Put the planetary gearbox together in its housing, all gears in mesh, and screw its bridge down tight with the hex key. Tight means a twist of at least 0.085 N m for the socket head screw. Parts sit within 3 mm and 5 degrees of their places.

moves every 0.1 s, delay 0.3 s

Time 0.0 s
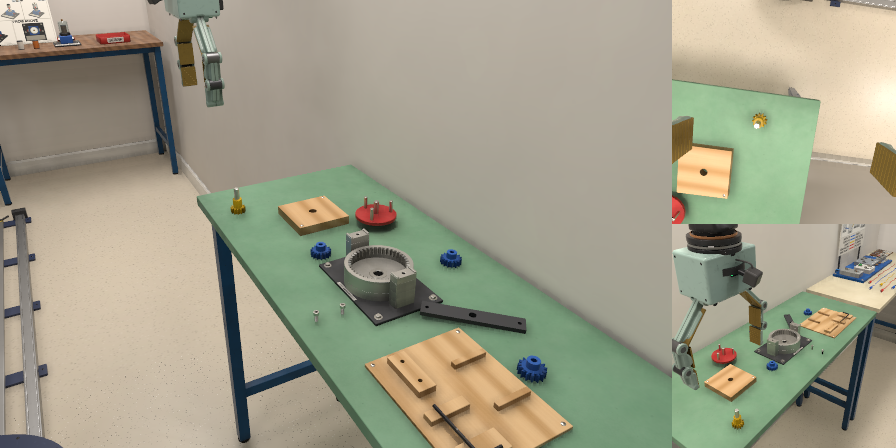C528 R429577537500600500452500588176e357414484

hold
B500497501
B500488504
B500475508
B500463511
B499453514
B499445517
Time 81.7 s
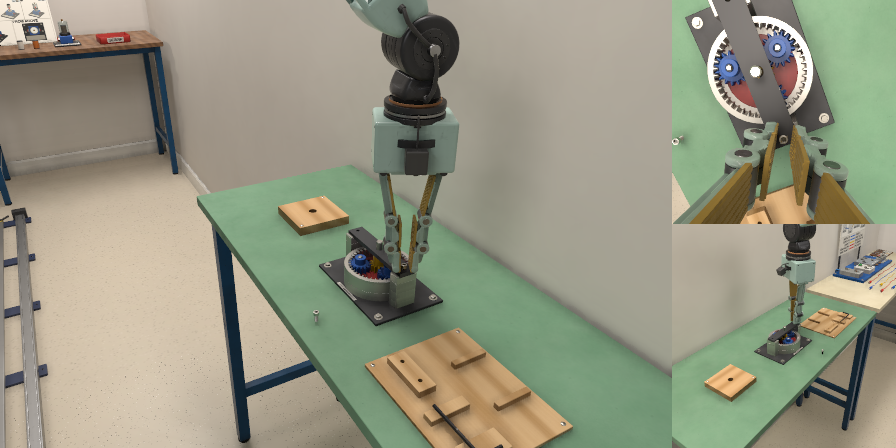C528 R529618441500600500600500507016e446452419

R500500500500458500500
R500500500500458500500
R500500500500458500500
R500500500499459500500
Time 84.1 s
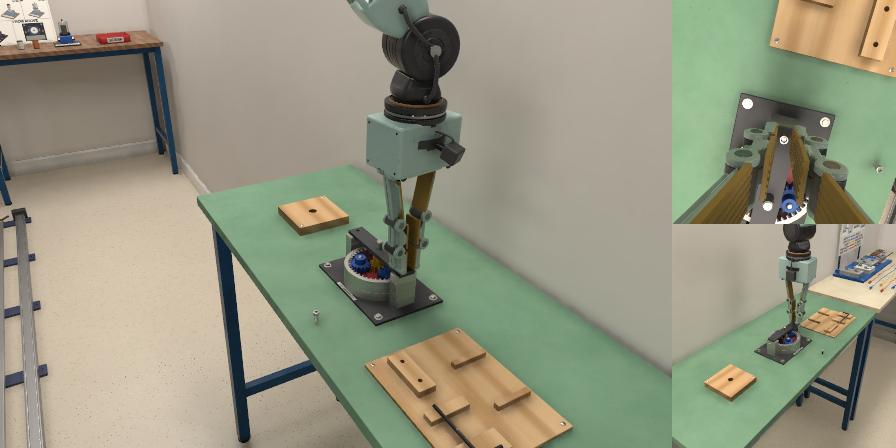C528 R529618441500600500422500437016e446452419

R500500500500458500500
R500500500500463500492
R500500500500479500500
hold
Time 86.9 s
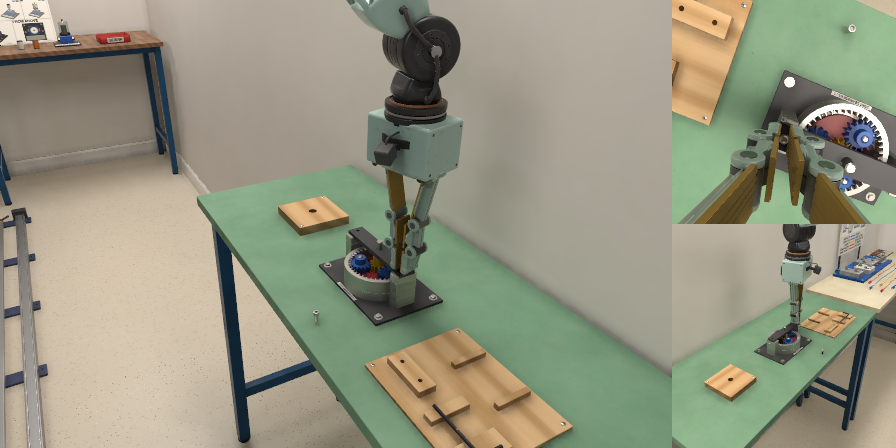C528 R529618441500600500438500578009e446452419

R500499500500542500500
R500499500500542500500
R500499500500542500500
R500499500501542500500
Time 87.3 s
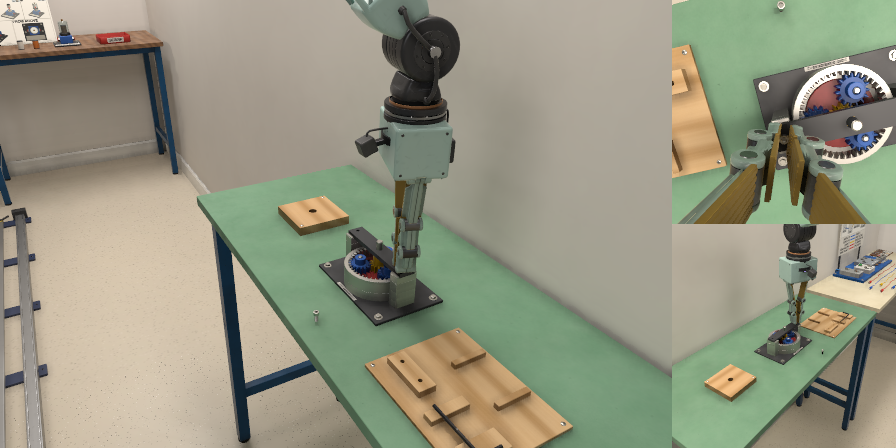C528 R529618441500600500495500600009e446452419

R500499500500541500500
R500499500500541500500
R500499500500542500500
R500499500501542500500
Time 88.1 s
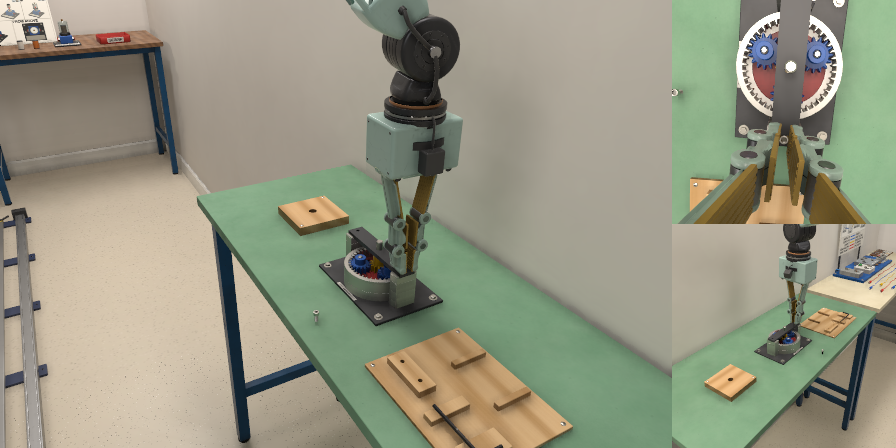C528 R529618441500600500593500536009e446452419

R500499500500542500500
R500499500500542500500
R500499500500541500500
R500499500500542499500
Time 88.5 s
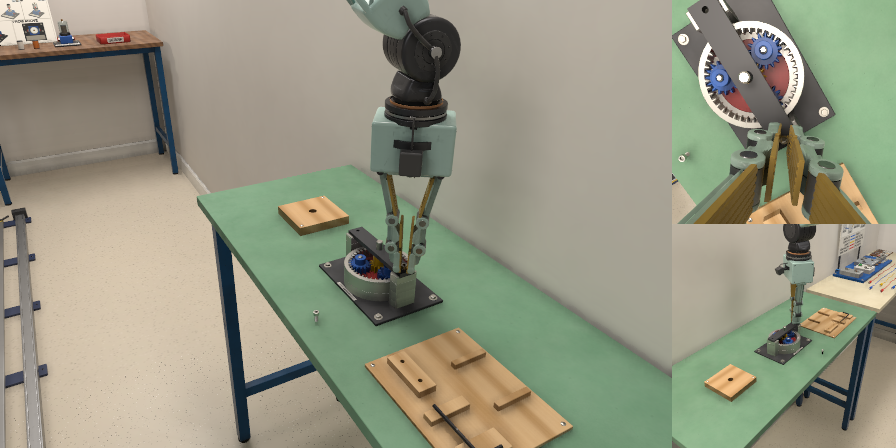C528 R529618441500600500597500475009e446452419

R500499500500542500500
R500499500500534500500
R500499500500517500500
hold
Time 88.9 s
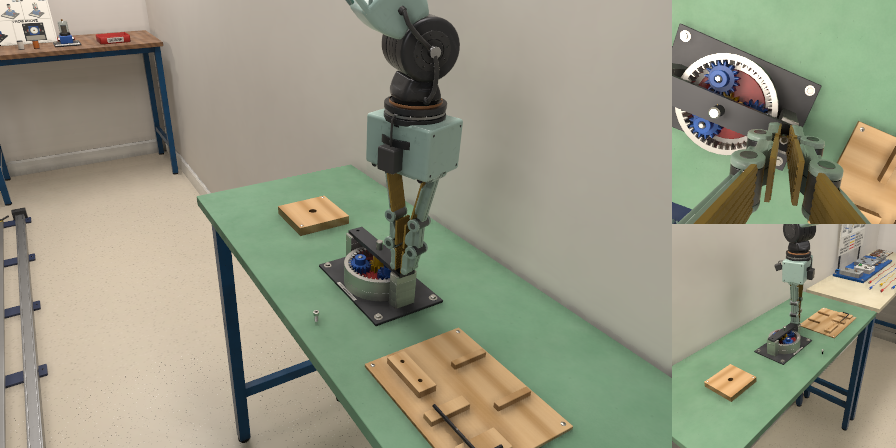C528 R529618441500600500564500423009e446452419

R500499500500500500500
hold
hold
hold
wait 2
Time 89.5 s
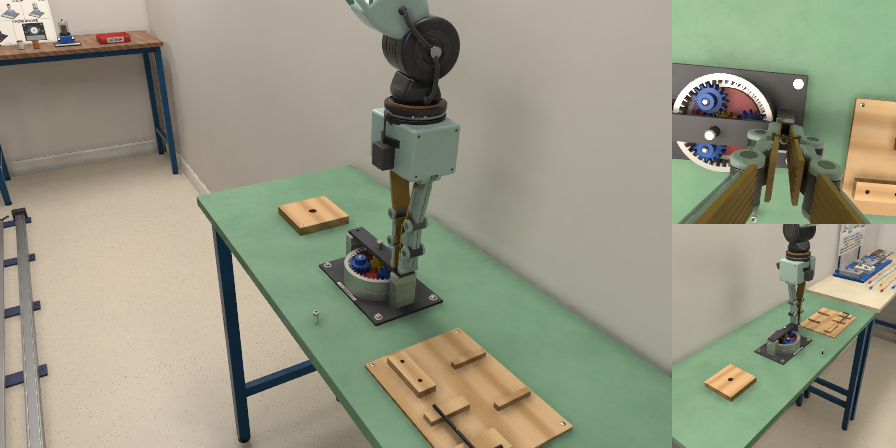C528 R529618441500600500544500410009e446452419

hold
R500498500500500500507
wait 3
R500501500500492500500
R500500500500476500500
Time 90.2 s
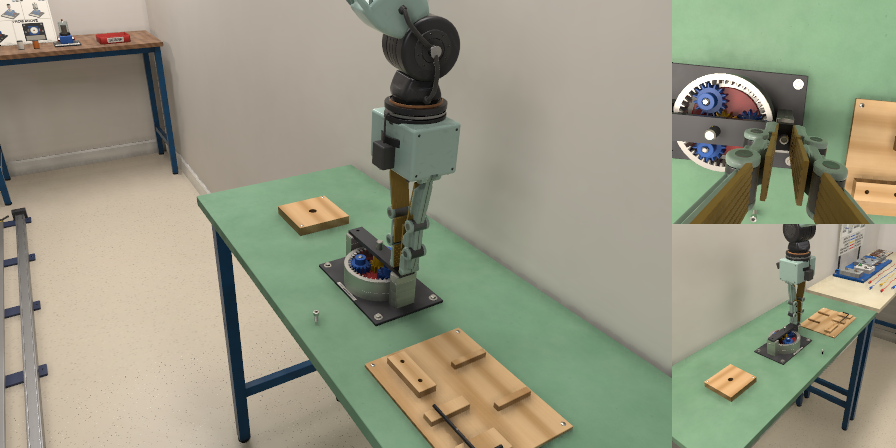C528 R529618441500600500544500410016e446452419

R500500500500463500500
R500500500500458500500
R500500500500458500500
R500500500500458500500
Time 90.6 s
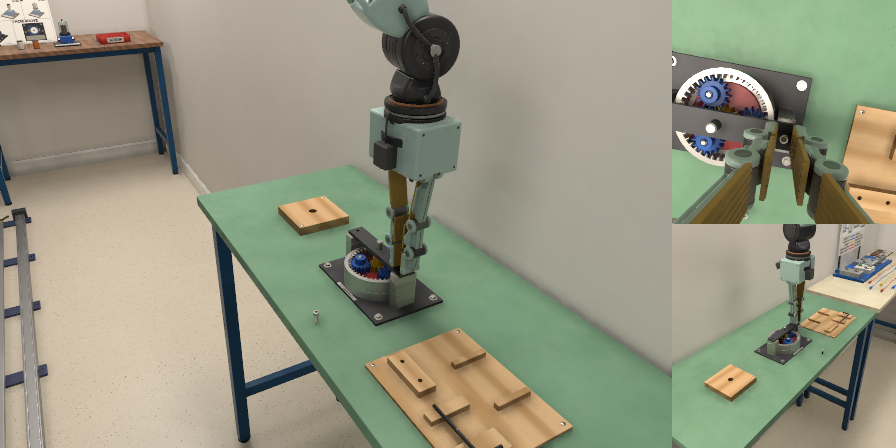C528 R529618441500600500558500418016e446452419

R500500500500458500500
R500500500500458500500
R500500500500459500500
R500500500500459500500
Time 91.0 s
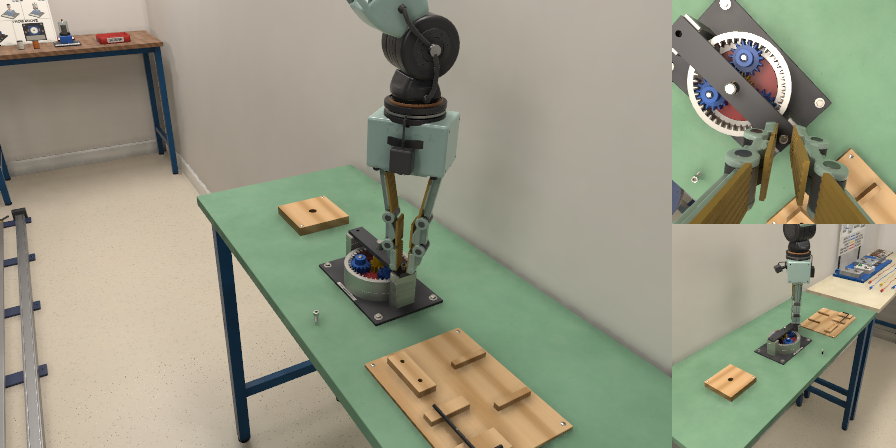C528 R529618441500600500595500468016e446452419

R500500500500458500500
R500500500500458500500
R500500500500459500500
R500500500499458500500
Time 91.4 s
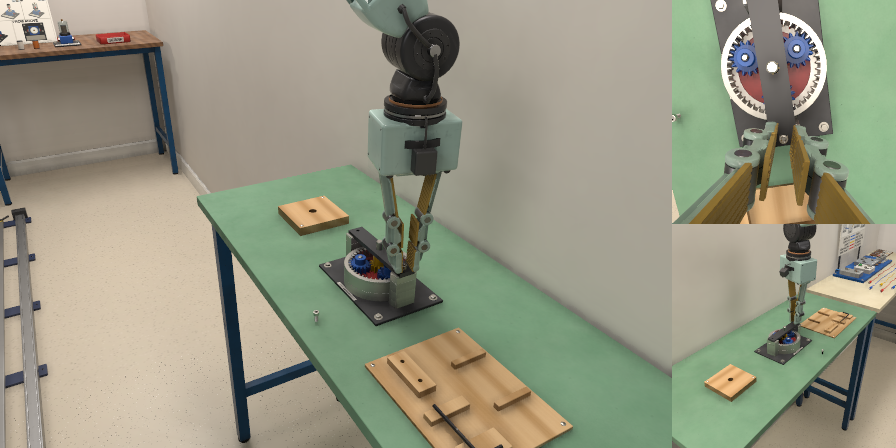C528 R529618441500600500596500529016e446452419

R500500500499458500500
R500500500500458500500
R500500500500459500500
R500500500500459500500
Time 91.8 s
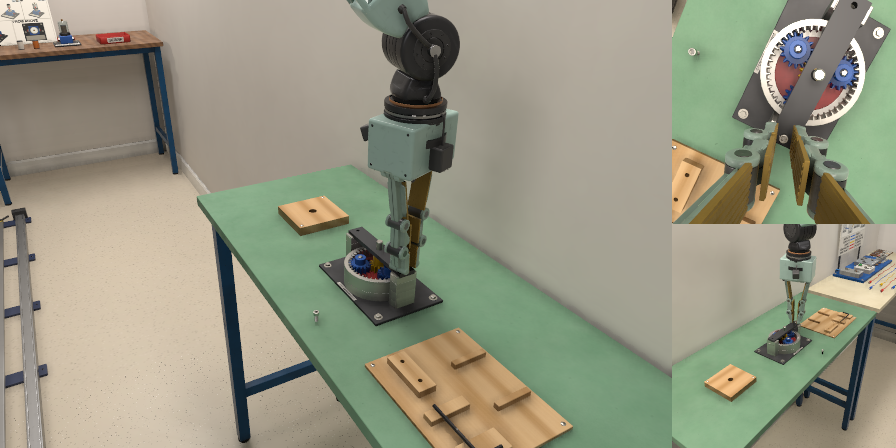C528 R529618441500600500561500580016e446452419

R499500500500458500500
R500500499500458500500
R500500500500459500500
R500500501500458500500
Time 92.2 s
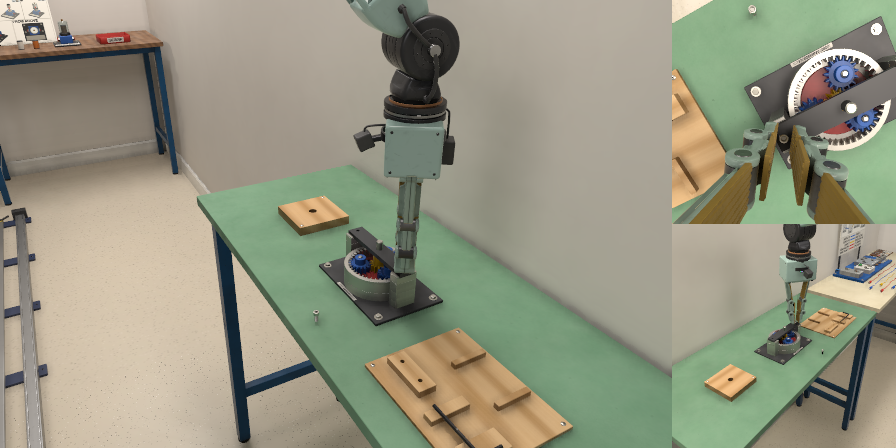C528 R529618441500600500503500600016e446452419

R500500500500458500500
R500499500499459500500
R500500500499459500500
R500500500500458500500
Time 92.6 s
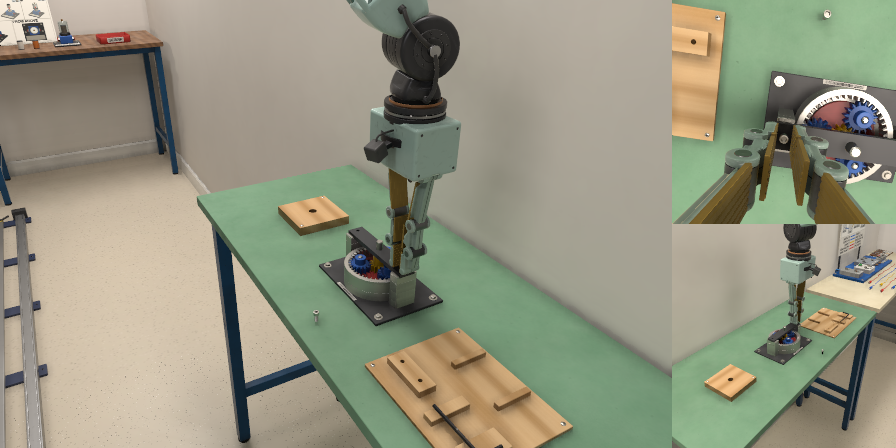C528 R529618441500600500444500583016e446452419

R500500499500458500500
R500500500500458500500
R500500501500458500500
R500500500500459500500
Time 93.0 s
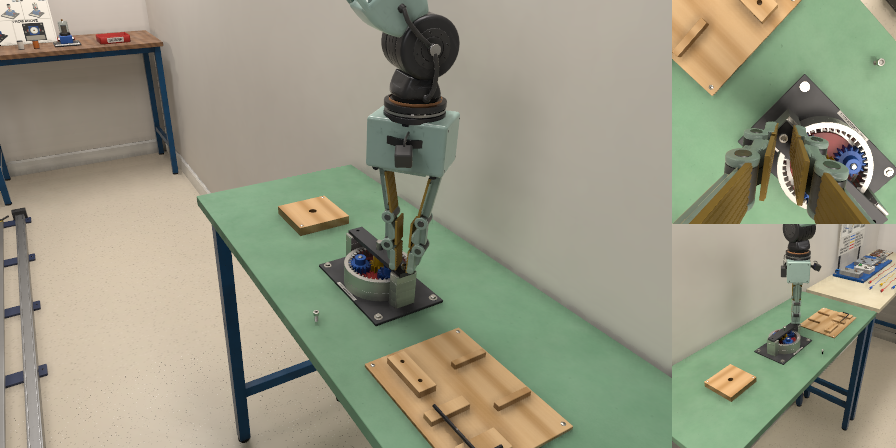C528 R529618441500600500406500534016e446452419

R500500500500459500500
R500500500500458500500
R500500500500458500500
R500500500500458500500
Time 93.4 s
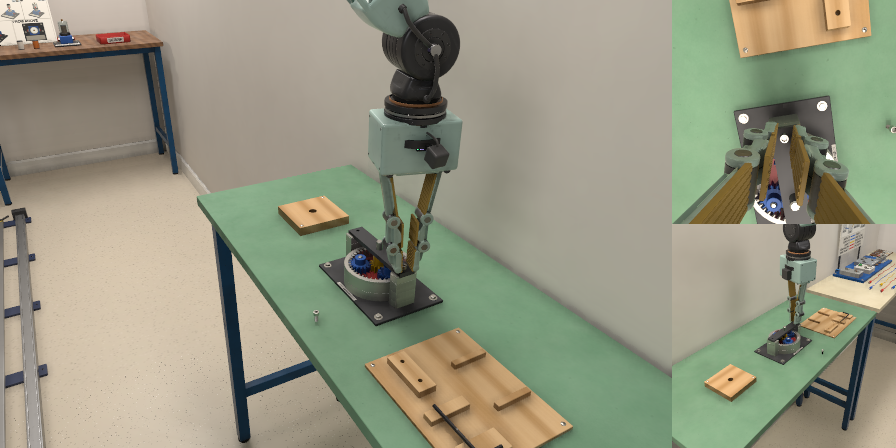C528 R529618441500600500404500473016e446452419

R500500500500459500500
R500500500500459500500
R500500500500458500500
R500500500500458500492
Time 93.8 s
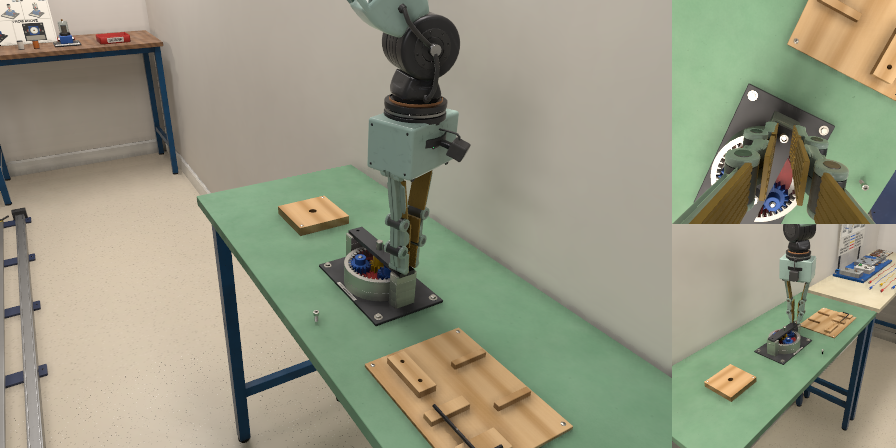C528 R529617441500600500438500421016e446452419

R500500500500469500500
R500500500500486500500
hold
R500500500
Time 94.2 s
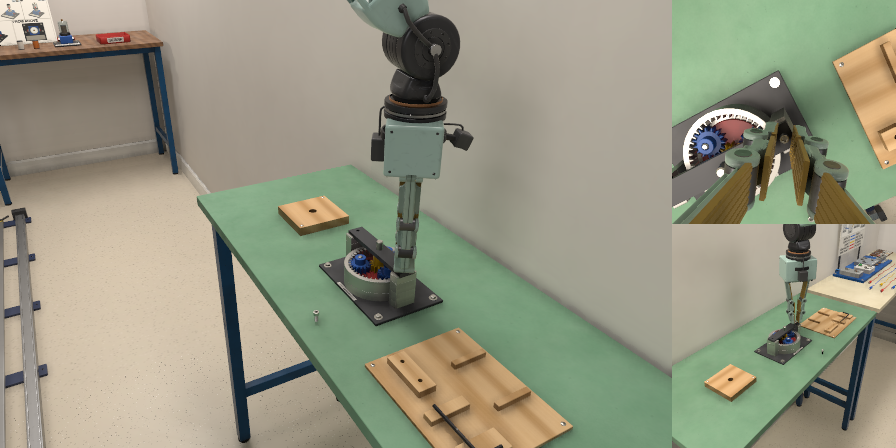C528 R529618441500600500496500400016e446452419

R500500500500512500500
R500500500500528500497
R500500500500539500500
R500500500500542500500
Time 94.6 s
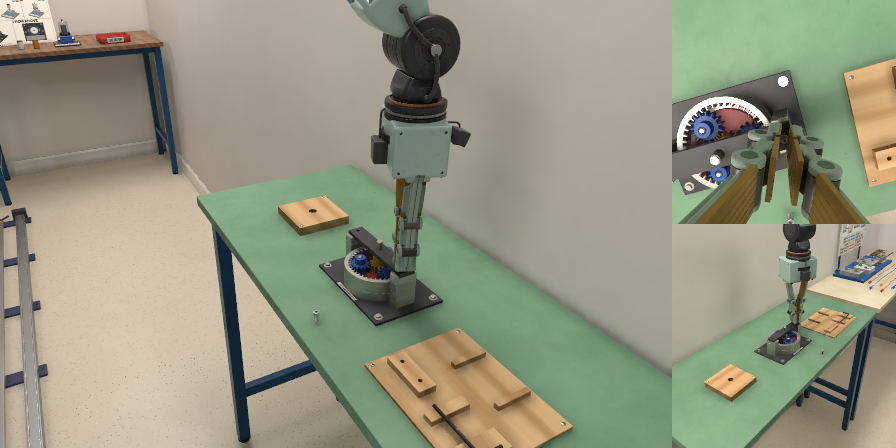C528 R529618441500600500508500400008e446452419

R500500500500542500500
R500500500500542500500
R500500500500542500500
R500500500500542499500
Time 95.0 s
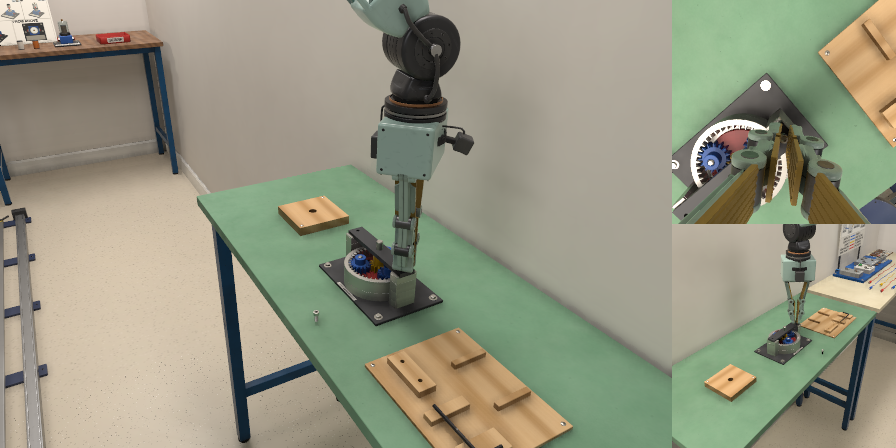C528 R529618441500600500459500409008e446452419

R500500500500541499500
R500500500501541500500
R500500500501542501500
R500500500500542500500
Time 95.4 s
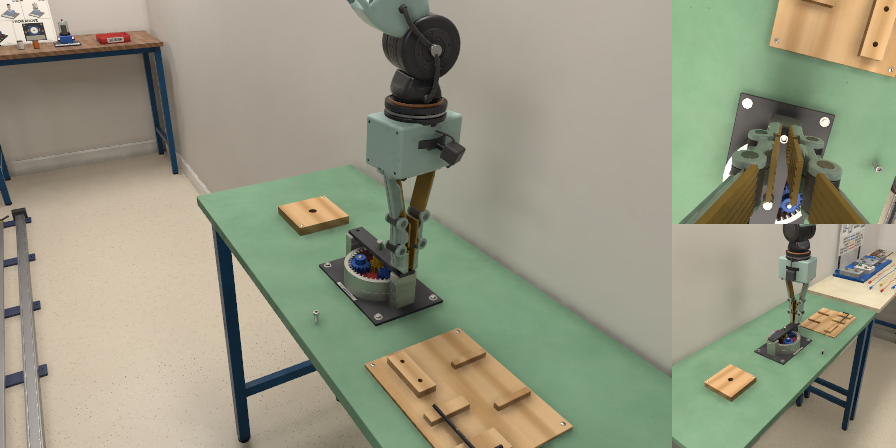C528 R529618441500600500413500450008e446452419

R500500500500542500500
R500500500500542500500
R500500500500541500500
R500500500500541500500
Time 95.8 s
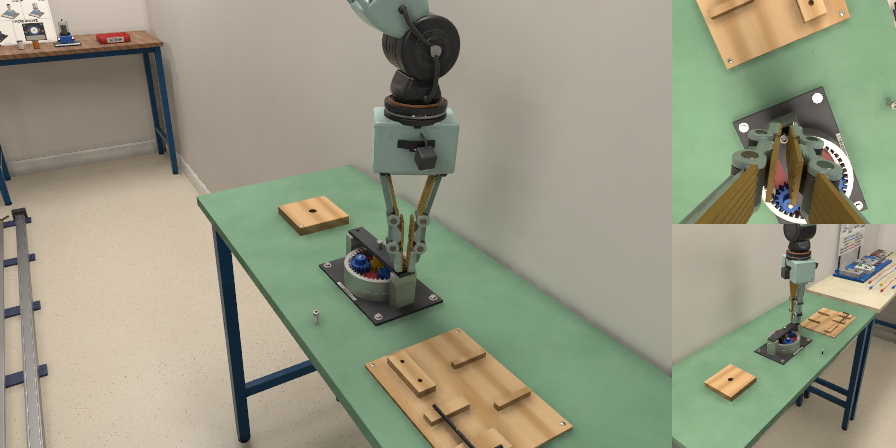C528 R529618441500600500400500510008e446452419

R500500500501542500500
R500500500501542500500
R500500500500541500500
R500500500500541500500
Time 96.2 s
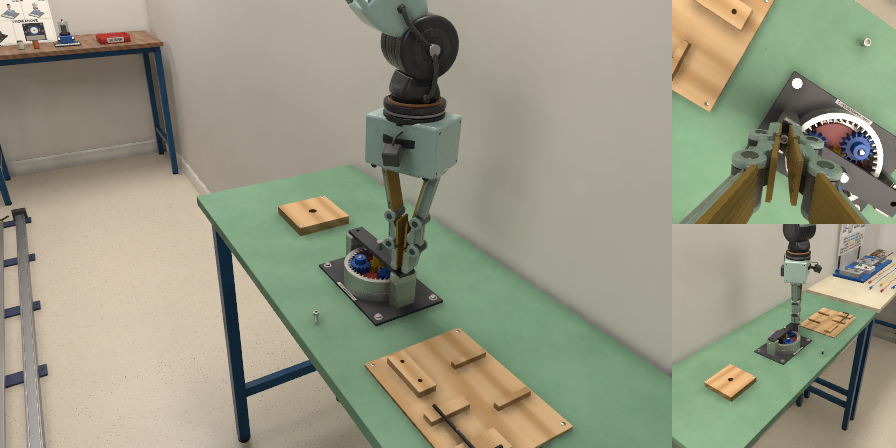C528 R529618441500600500425501566008e446452419

R500500500500542500500
R500500500501542500500
R500500500501542500500
R500500500500541500500
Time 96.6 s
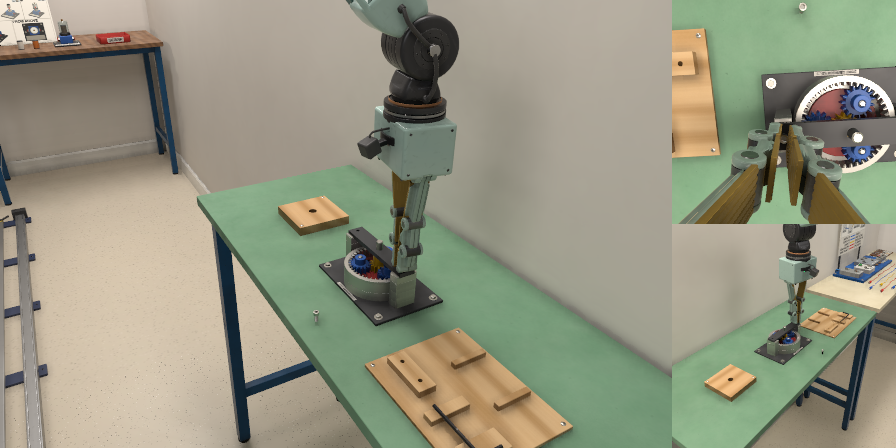C528 R529618441500600500478500597008e446452419

R500500500500541500500
R500500500500542500500
R500500500501542500500
R500500500501541500500
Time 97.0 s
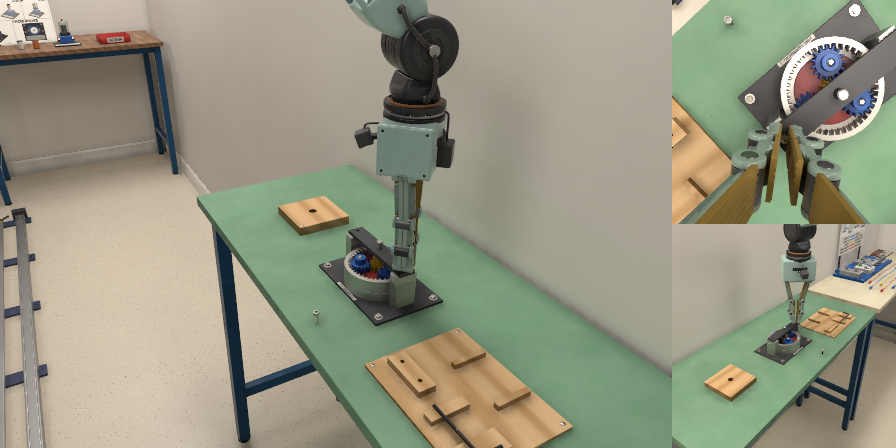C528 R529618441500600500539500592008e446452419

R500500500500542500500
R500500500500542500500
R500500500500542500500
R500500500501541500500
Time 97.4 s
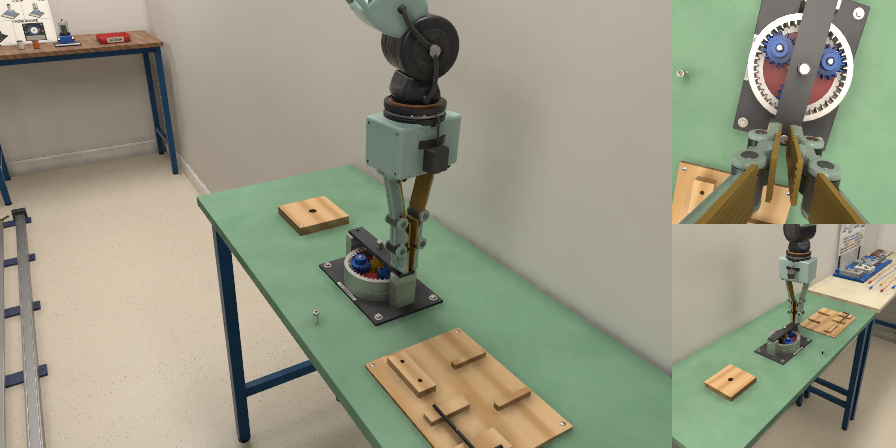C528 R529618441500600500585500552008e446452419

R500500500501541500500
R500500500500542500500
R500500500500542500500
R500500500500542500500
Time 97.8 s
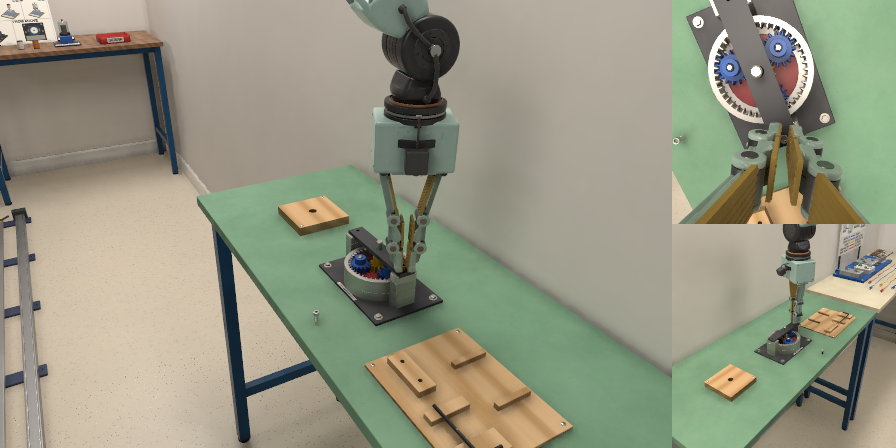C528 R529618441500600500600500492008e446452419

R500500500500542500500
R500500500500540500500
R500500500500527500500
R500500500500511500500
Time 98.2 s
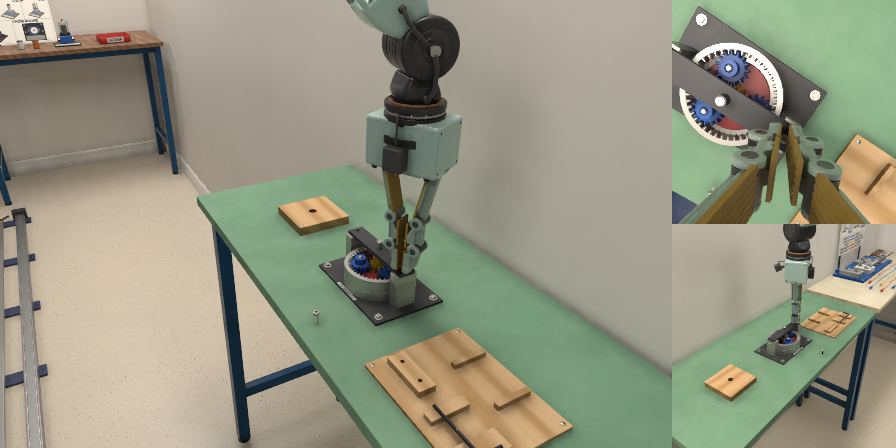C528 R529618441500600500576500435008e446452419

hold
hold
hold
hold
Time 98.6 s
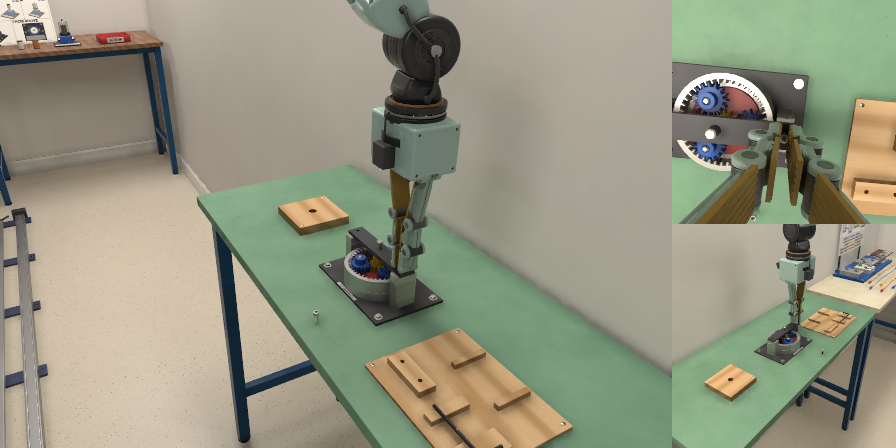C528 R529618441500600500544500410008e446452419

hold
R500501500
hold
hold
R500501500500500500508
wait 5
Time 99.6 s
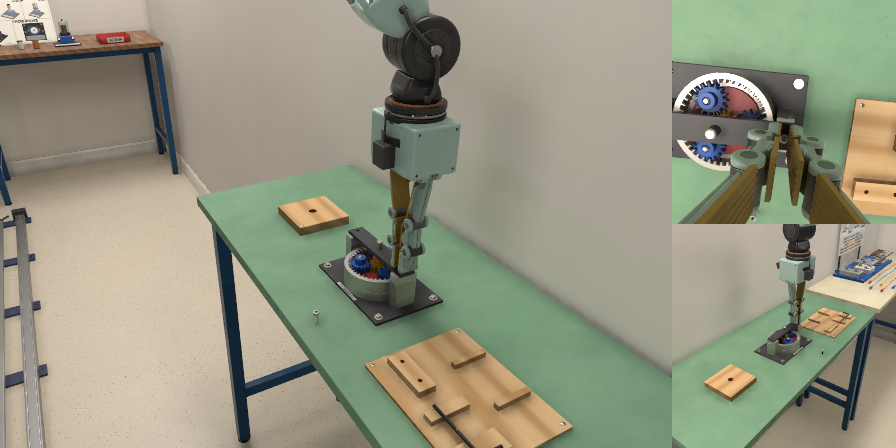C528 R529618441500600500545500411014e446452419

R500500500500494500500
R500499500500478500500
R500499500500464500500
R500499500500458500500
R500500500500458500500
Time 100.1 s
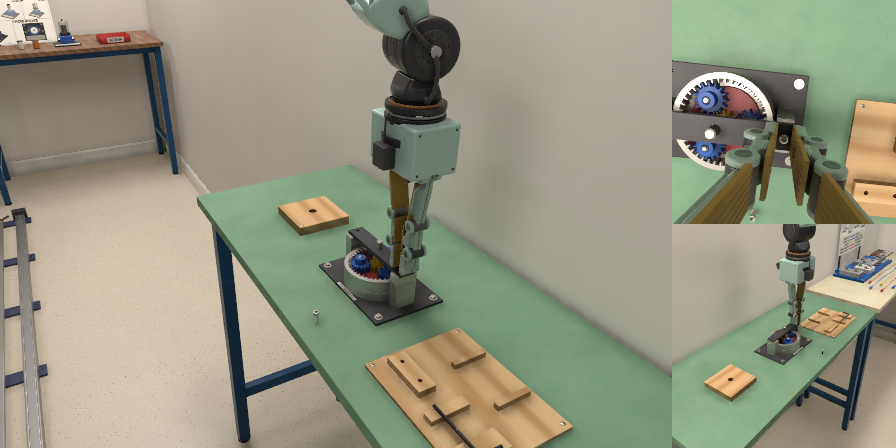C528 R529618441500600500548500412016e446452419

R500500500500458500500
R500500500500458500500
R500500500500458500500
R500500500500459500500
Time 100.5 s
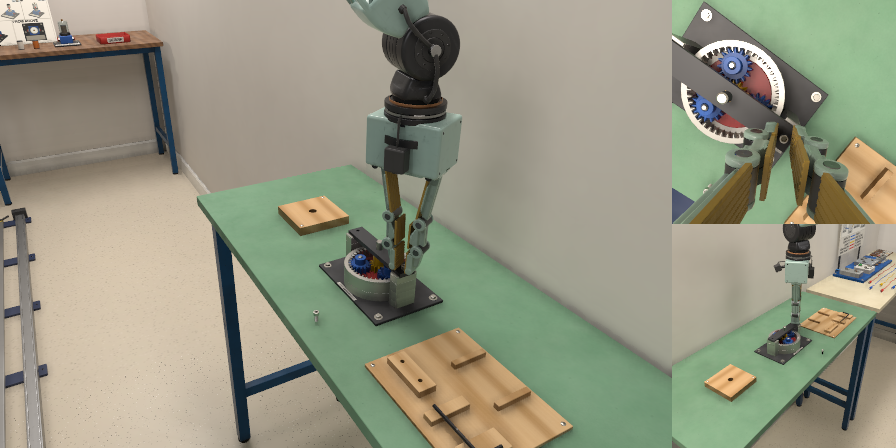C528 R529618441500600500588500452016e446452419

R500500500500459500500
R500500500500458500500
R500500500500458500500
R500500500500459500500
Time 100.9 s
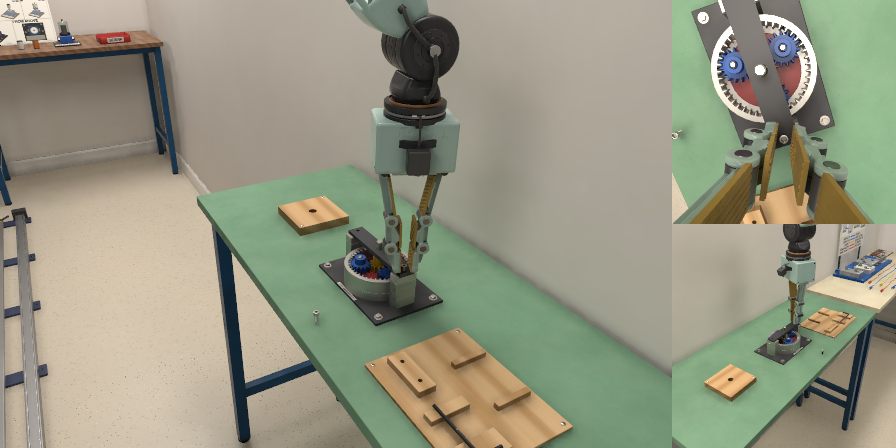C528 R529618441500600500599500513016e446452419

R500500500500459500500
R500500500500458500500
R500500500500458500500
R500500500500458500500
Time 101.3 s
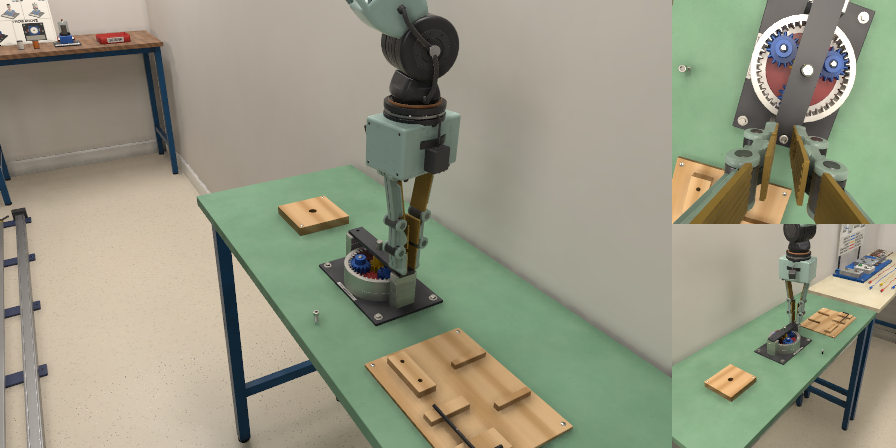C528 R529618441500600500573500568016e446452419

R500500500499458500500
R500500500499459500500
R500500500500459500500
R500500500500458500500
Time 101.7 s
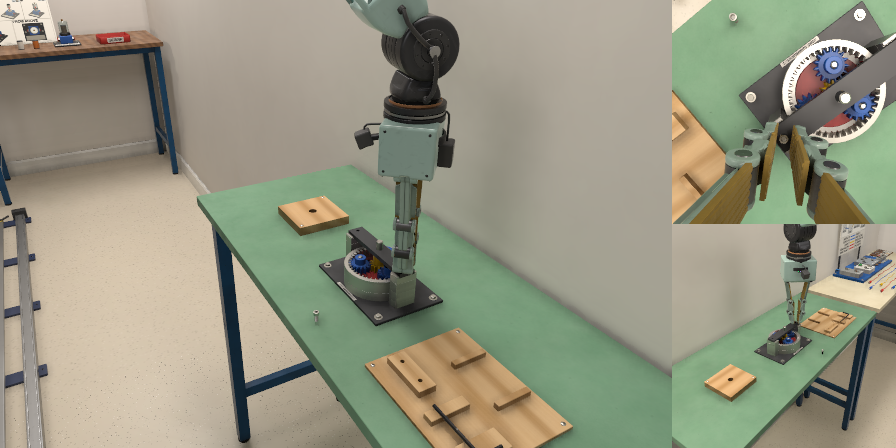C528 R529618441500600500520500598016e446452418

R500500500500458500500
R500500500500459500500
R500500499500459500500
R500500500500458500500
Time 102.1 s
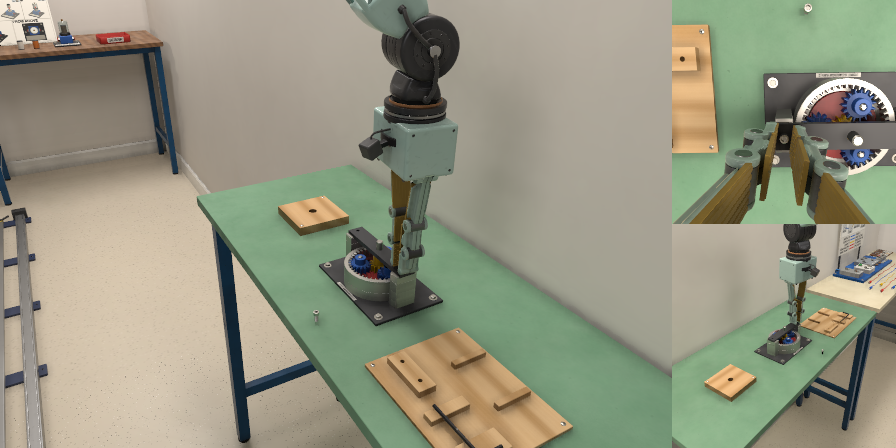C528 R529618441500600500458500591016e446452419

R500500501500458500500
R500500500500459500500
R500500500500459500500
R500500500500458500500
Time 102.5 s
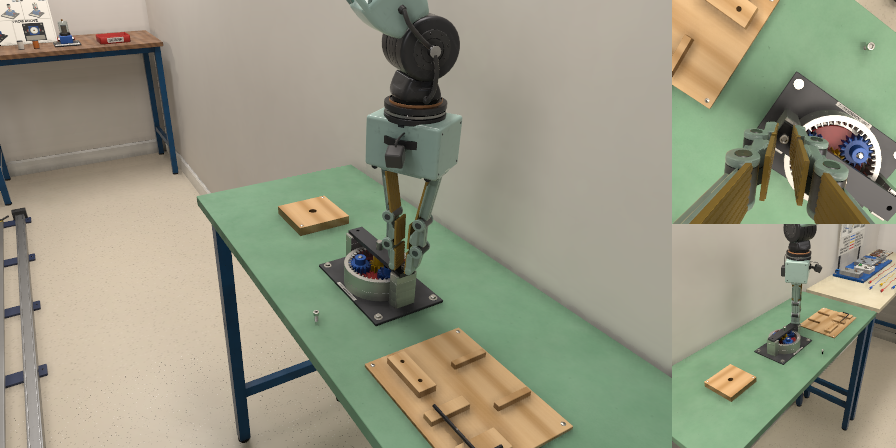C528 R529618441500600500413500550016e446452419

R500500500500458500500
R500500500500459500500
R500500500500459499500
R500500500500458499500
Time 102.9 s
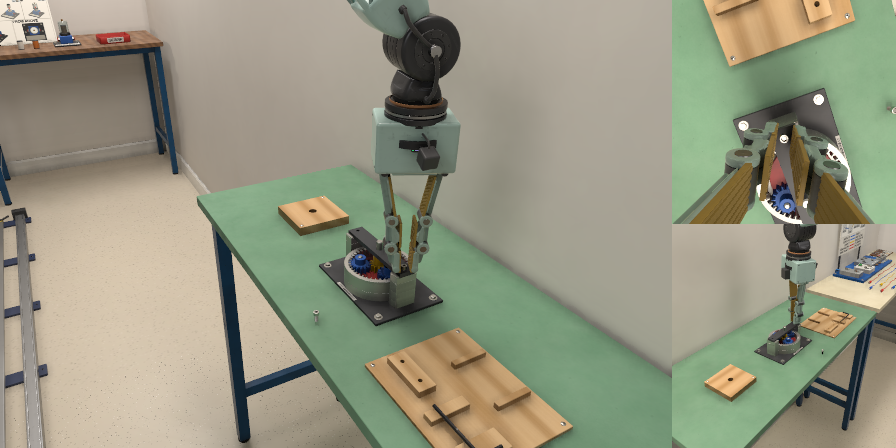C528 R529618441500600500401500490016e446452419

R500500500499458500500
R500500500499458500500
R500500500500458500500
R500499499500459500500
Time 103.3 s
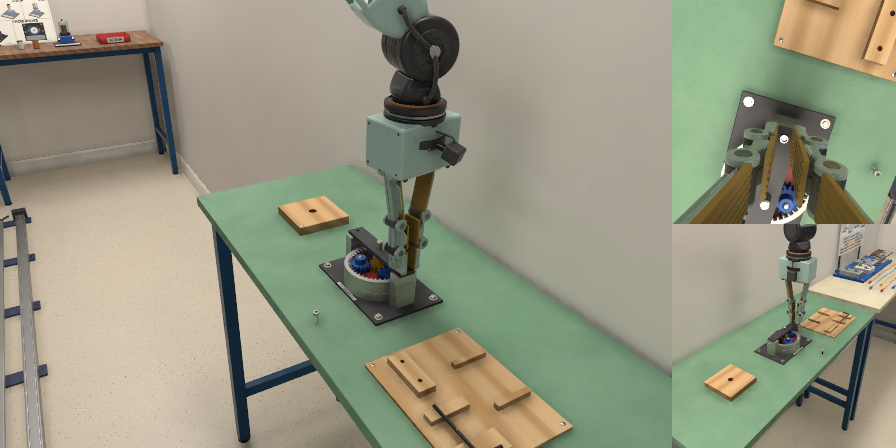C528 R529618441500600500425500434016e446452419

R500500500500459500500
R500501501500468500492
R500500500500484500500
hold
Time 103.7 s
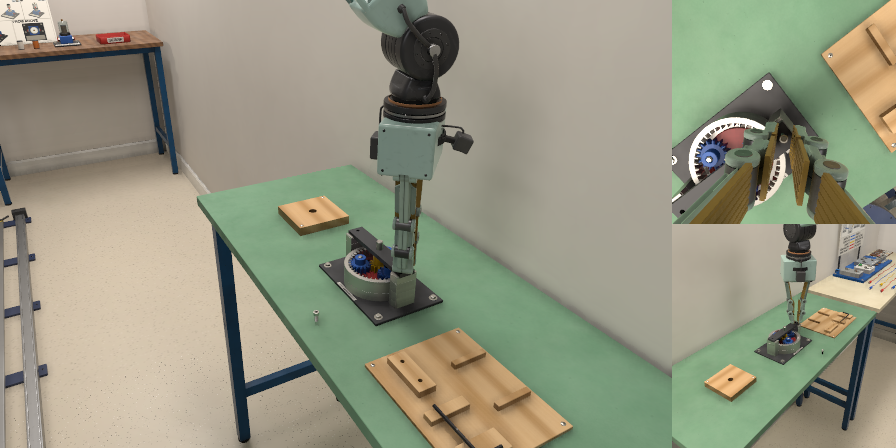C528 R529618441500600500478500402016e446452419

hold
R500500500500510500500
R500500500500526500500
R500500500500538500500
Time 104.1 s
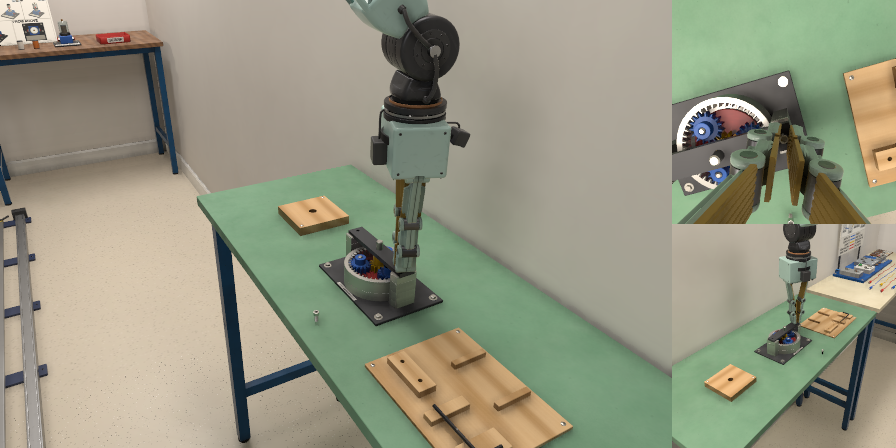C528 R529618441500600500508500400009e446452419

R500500500500542500500
R500500500500542500500
R500500500500542500500
R500500500500542500500
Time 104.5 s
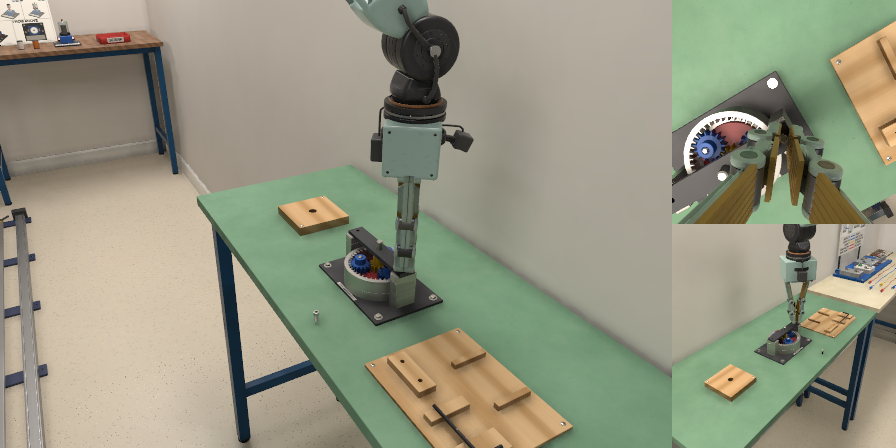C528 R529618441500600500476500403009e446452419

R500500500500542500500
R500500500500542500500
R500500500500542500500
R500500500501541500500
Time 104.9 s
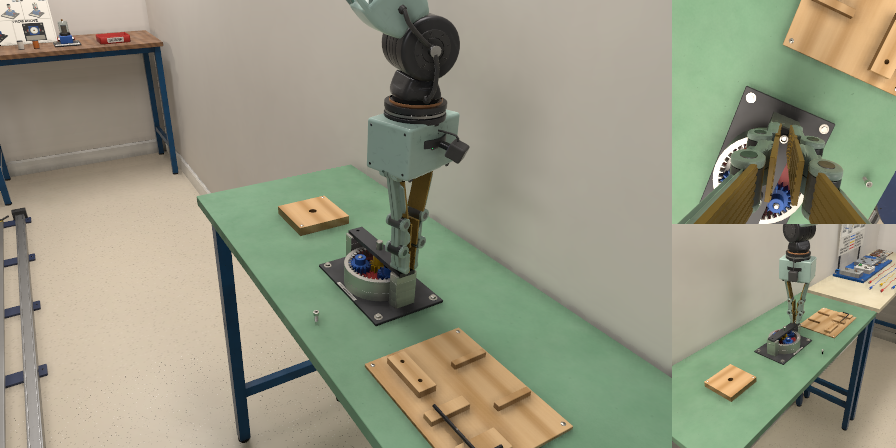C528 R529618441500600500423500436009e446452419

R500500500501541500500
R500500500500542500500
R500500500499542500500
R500500500500542500500
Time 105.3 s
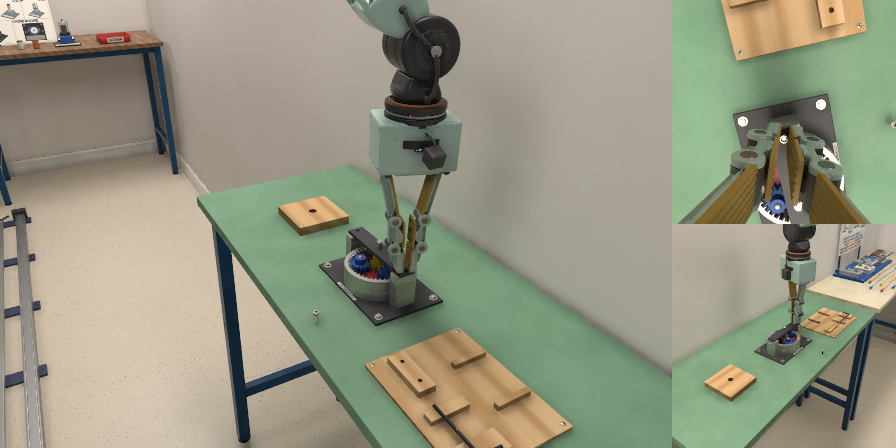C528 R529618441500600500400500493009e446452419

R500500500500542500500
R500500500500542500500
R500500500500541500500
R500500500501541500500
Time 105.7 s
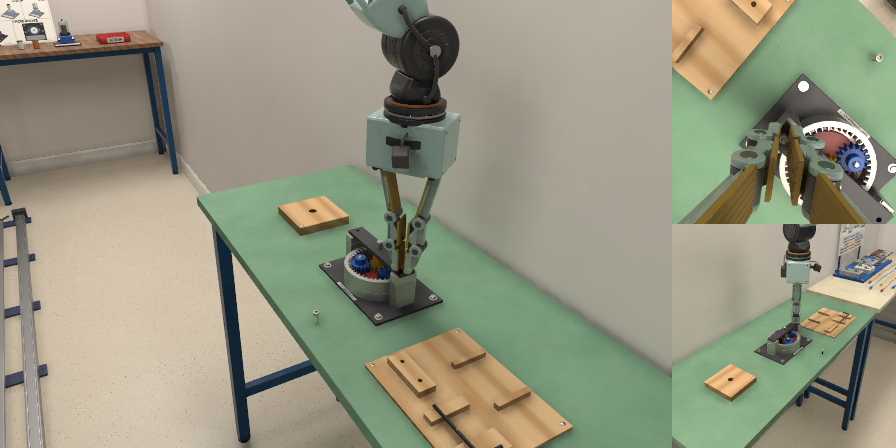C528 R529618441500600500415500553009e446452419

R500500500501542500500
R500500500500542500500
R500500500500541500500
R500500500500541500500
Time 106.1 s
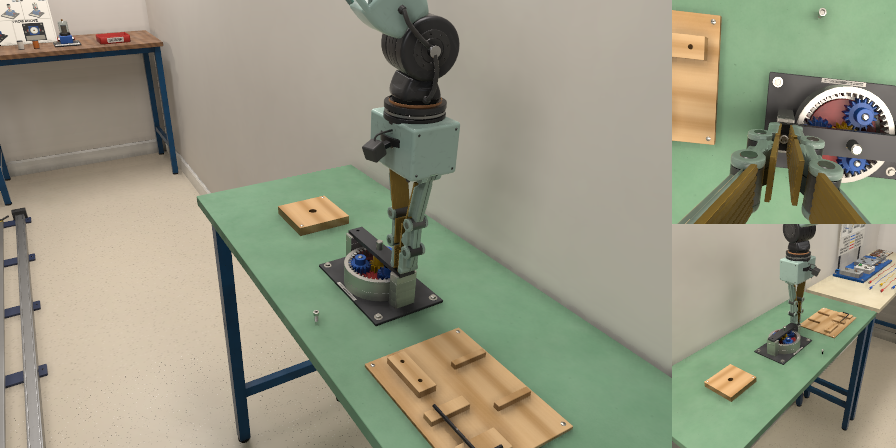C528 R529618441500600500462500592009e446452419

R500500500500542500500
R500500500500542500500
R500500500501542500500
R500500500501542500500
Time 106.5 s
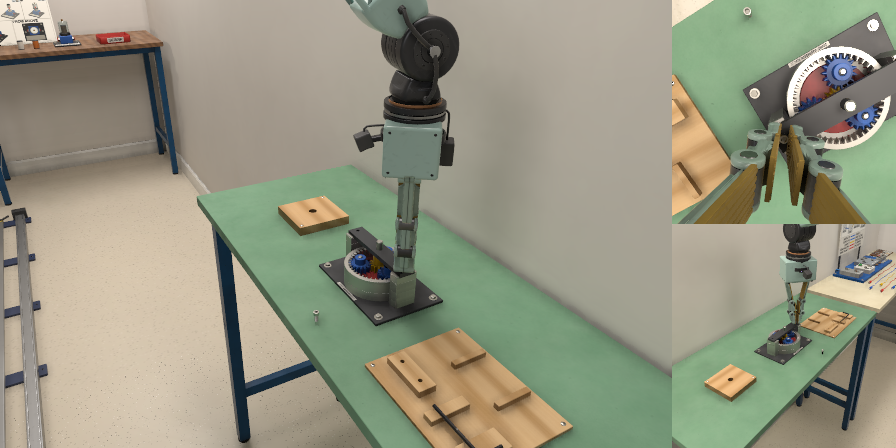C528 R529618441500600500523500597009e446452419

R500500500500541500500
R500500500500541500500
R500500500500542500500
R500500500500542500500
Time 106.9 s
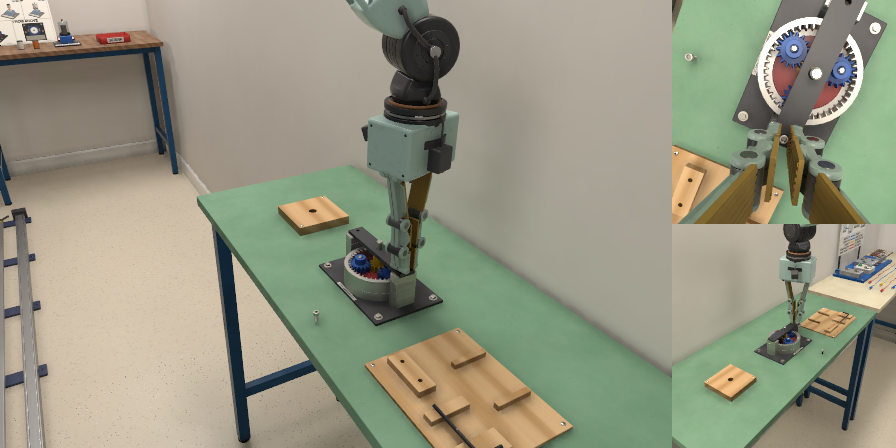C528 R529618441500600500576500565009e446452419

R500500500500541500500
R500500500500542500500
R500500500501542500500
R500500500500542500500
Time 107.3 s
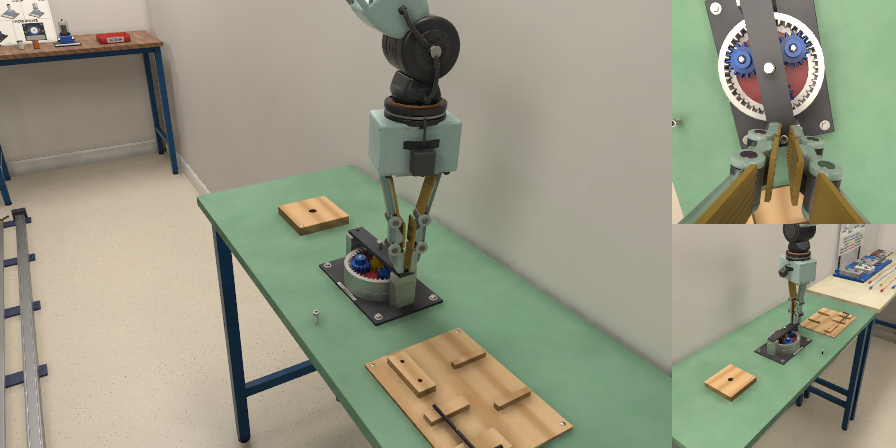C528 R529618441500600500600500509009e446452419

R500500500500542500500
R500500500500541500500
R500500500500541499500
R500500500500529500500
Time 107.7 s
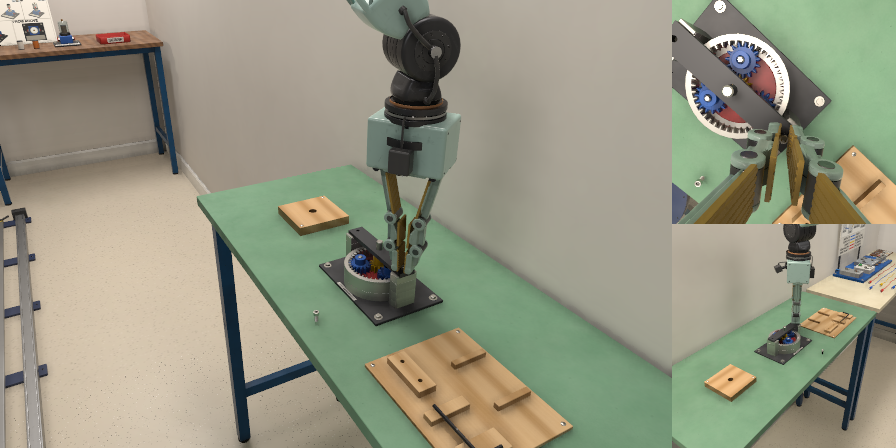C528 R529618441500600500586500449009e446452419

R500500500500512500500
hold
hold
R500500500500500500507
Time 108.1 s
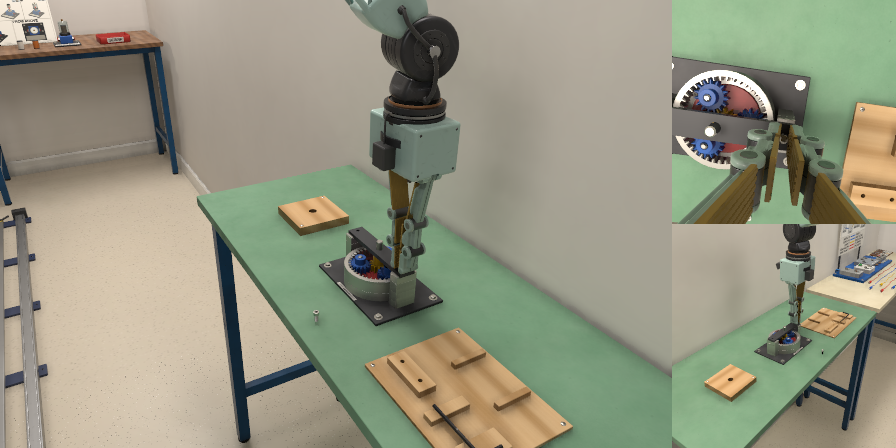C528 R529618441500600500546500411009e446452419

hold
hold
hold
R500500500500495500500
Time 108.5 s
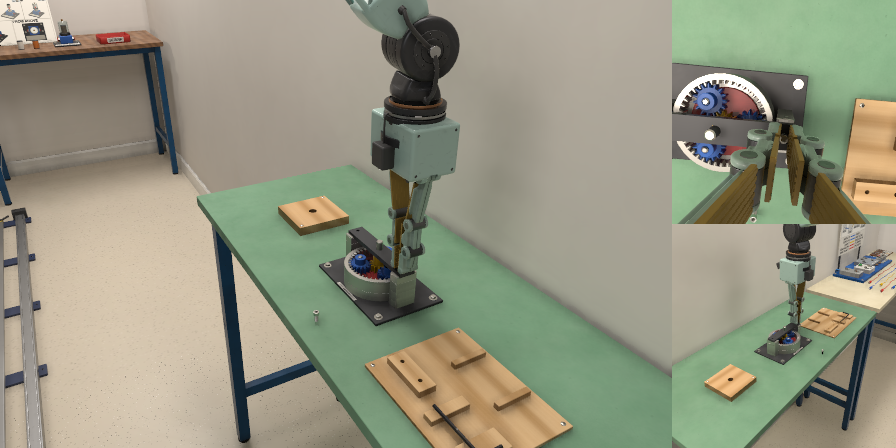C528 R529618441500600500544500410009e446452419

R500500500500480500500
R500499500500466500500
R500499500500460500500
R500500500500459500500
